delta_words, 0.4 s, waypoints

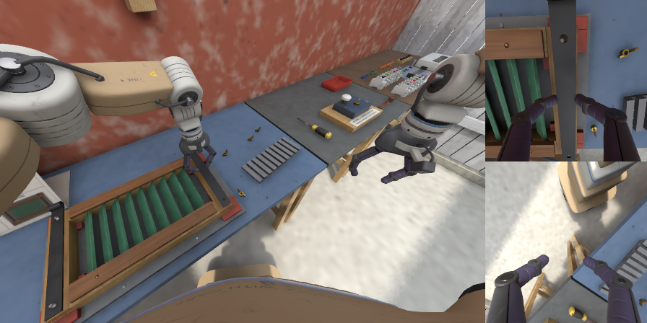R 330 341 243, 0 100 0, -94 0 33, 54, tips 0 -36 146, 0 35 146. L -144 448 357, 0 100 -1, 82 1 58, 23, tips 0 21 145, 0 -19 146. Base. Camera 527, 0 76 65, 100 0 0

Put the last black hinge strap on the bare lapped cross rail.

R left 1 tipaway 0 open 1t500500500i500500500 L left 1 down 1 tipaway 0 close 14t500477490i500533483 B500500499
